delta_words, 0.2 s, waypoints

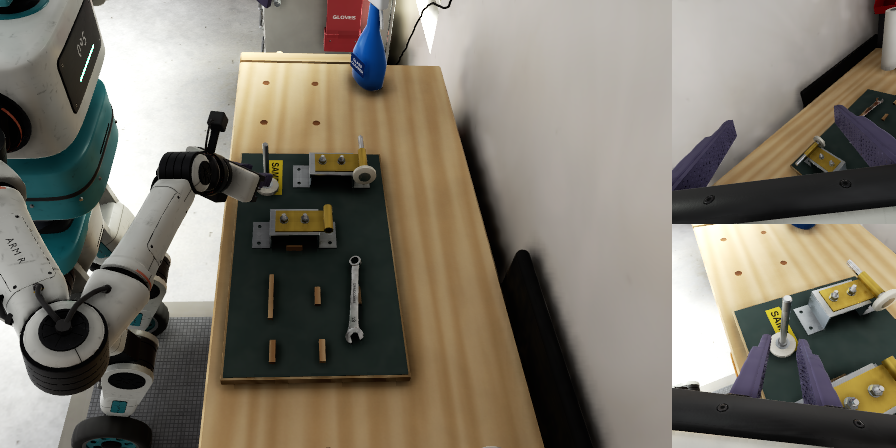R -108 776 783, 31 67 68, 89 5 -45, 34. L -54 491 983, 80 34 -50, -57 15 -81, 128. Base. Camera 1747, 4 76 65, 100 -5 0

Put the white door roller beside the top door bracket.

R down 3 away 1 tipaway 1 ccw 3 tipright 3 L right 0 B500500500
